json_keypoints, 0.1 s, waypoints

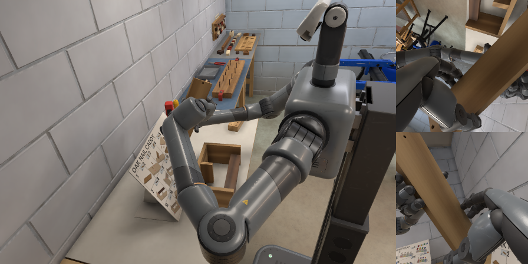R 489 57 349, -58 79 -20, 52 55 66, 84, tips 17 0 123, 29 104 123, 6 97 124, -16 91 122. L 453 49 443, 72 -69 -1, 54 55 63, 69, tips 22 -7 124, 28 -94 125, 6 -91 125, -16 -88 121. Base. Camera 39 775 892, 40 -72 -57, -90 -44 -8
{"right": {"points": [558.2, -38.0, 373.1, 462.1, 28.5, 314.3, 516.2, 85.5, 382.9], "thumb": [17.3, -0.3, 123.4], "index": [28.9, 104.2, 123.0], "middle": [5.6, 96.9, 124.1], "ring": [-16.5, 90.6, 121.7]}, "left": {"points": [365.7, 131.7, 445.2, 476.6, 73.5, 471.6, 428.4, 24.2, 415.4], "thumb": [21.8, -7.3, 124.0], "index": [27.9, -94.2, 124.5], "middle": [5.6, -91.3, 124.7], "ring": [-16.3, -88.4, 121.0]}, "base": [0.0, 0.0, 0.000]}

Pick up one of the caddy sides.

{"right": {"points": [560.1, -41.1, 373.1, 460.8, 20.7, 309.2, 519.7, 85.3, 385.5], "thumb": [17.3, -13.3, 121.4], "index": [28.9, 106.2, 123.0], "middle": [5.6, 108.2, 124.0], "ring": [-17.5, 104.6, 121.7]}, "left": {"points": [367.5, 132.4, 472.6, 474.1, 70.5, 496.5, 435.4, 29.5, 448.4], "thumb": [17.4, -42.9, 118.0], "index": [25.8, -67.0, 123.7], "middle": [5.6, -78.0, 123.2], "ring": [-16.4, -83.4, 121.0]}}
